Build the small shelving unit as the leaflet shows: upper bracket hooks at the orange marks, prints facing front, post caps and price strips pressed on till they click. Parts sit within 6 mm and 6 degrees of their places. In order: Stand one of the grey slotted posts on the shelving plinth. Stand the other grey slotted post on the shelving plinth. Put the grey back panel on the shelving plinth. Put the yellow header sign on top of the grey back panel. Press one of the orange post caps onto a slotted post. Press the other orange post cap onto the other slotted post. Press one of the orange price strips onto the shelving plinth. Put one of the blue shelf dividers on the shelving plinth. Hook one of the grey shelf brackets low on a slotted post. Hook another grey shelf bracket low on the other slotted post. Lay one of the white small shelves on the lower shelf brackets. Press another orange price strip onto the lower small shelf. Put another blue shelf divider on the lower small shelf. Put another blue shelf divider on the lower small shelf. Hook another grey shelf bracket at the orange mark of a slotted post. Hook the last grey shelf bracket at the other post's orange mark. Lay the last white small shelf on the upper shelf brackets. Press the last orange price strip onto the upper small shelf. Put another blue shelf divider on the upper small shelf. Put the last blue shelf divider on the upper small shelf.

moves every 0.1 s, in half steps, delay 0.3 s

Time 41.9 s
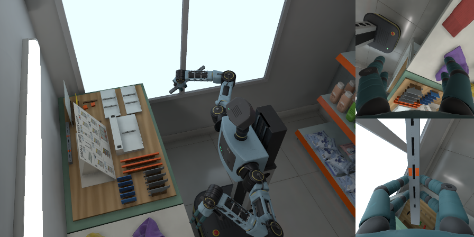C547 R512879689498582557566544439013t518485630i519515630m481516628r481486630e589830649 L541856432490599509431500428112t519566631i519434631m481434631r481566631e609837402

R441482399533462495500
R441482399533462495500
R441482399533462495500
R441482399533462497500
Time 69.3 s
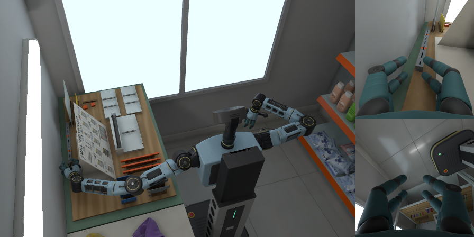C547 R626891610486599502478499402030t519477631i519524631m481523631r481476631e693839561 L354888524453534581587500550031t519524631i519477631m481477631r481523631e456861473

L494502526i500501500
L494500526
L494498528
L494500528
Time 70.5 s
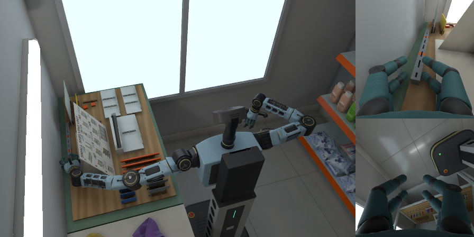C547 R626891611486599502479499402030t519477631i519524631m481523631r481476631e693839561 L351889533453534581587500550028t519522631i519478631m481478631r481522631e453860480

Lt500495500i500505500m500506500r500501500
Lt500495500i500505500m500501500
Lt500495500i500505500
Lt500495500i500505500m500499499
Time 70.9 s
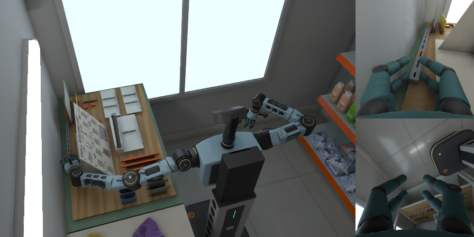C547 R626891611486599502478499402030t519477631i519524631m481523631r481476631e693839561 L351889533453534581587500550015t519515631i519484631m481483632r481519631e453860481

Lt500495500i500505500
Lt500495500i500505500
Lt500496500i500505500
Lt500499499i500501499m500502499r500497499
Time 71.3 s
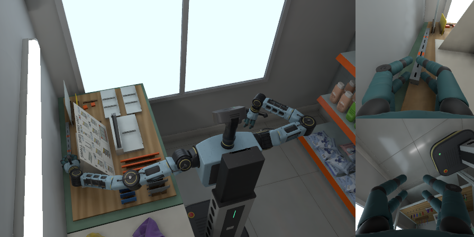C547 R626891611486599502479499402030t519477631i519524631m481523631r481476631e693839561 L351889533453534581587500550002t519509631i519490631m481484631r481520631e453860481

Lt500497498i500505497m500507498r500492498
Lm500506498r500493498
Lt500494498i500509496m500510497r500489497
Lt500498500i500503499m500504499r500495499
Lt500498499
hold
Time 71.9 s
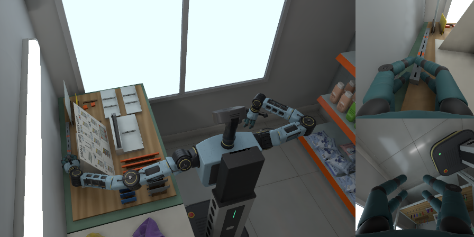C547 R626891611486599502478499402030t519477631i519524631m481523631r481476631e693839561 L351889534453534581587500550000t519505631i519493630m481485631r481518631e453860481

hold
Lr500495498
hold
hold
hold
hold
L503496497
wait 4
L506496489
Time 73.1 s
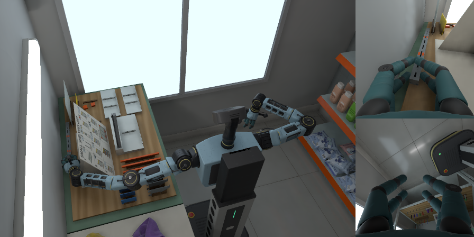C547 R626891611486599502479499402030t519477631i519524631m481523631r481476631e693840561 L351889533453534581587500550000t519506630i519493631m481485631r481518631e453860480

L508496477
L511496465
L513496458
L514494455498500501500
L513496453
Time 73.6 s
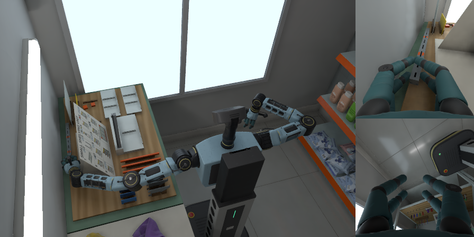C547 R626891611486599502479499402030t519477631i519524631m481523631r481476631e693839561 L352889531453534581587500550000t519506630i519493631m481485631r481518631e453860479

L515496457497500499500
L512496460
L508496473
hold
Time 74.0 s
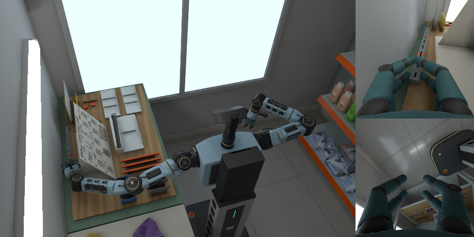C547 R626891610486599502479499402030t519477631i519524631m481523631r481476631e693840561 L354888524453535581587501550000t519506630i519493631m481485631r481518631e455861474

L504498494t500499499
hold
hold
Lt500498500
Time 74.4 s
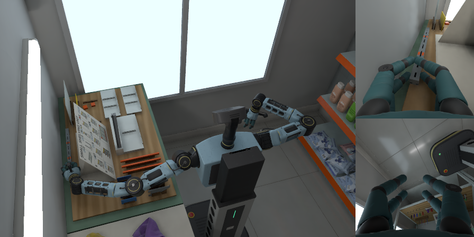C547 R626891610486599502479499402030t519477631i519524631m481523631r481476631e693840561 L355888520453536581587500550000t519506630i519493631m481485631r481518631e457861472

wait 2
Lt500498499
L504498490
L512496471497500499500
L516496450495498498500t500498499
L519494438494498496500
L524496427491500495500
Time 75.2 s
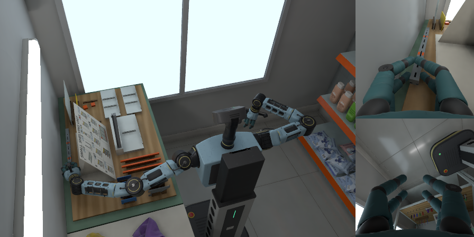C547 R626891611487599502478499402030t519477631i519524631m481523631r481476631e693839561 L355888520453536581587500550000t519506631i519493630m481485631r481518631e457862471

L525496420489500494500
L529496414486500493500
L534496410485500491500
L539496406483500490500
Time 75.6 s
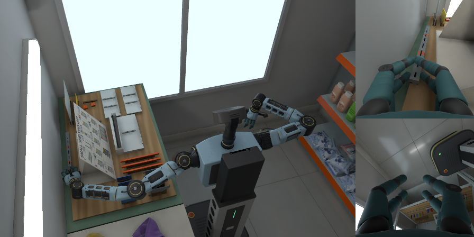C547 R626891610486599502478499402030t519477631i519524631m481523631r481476631e693840561 L358888511453539579586500551000t519506631i519493630m481485631r481518631e460861466

L541496405482500488500
L543496406480500489500
L545498405480500489500
L544498408480500489500
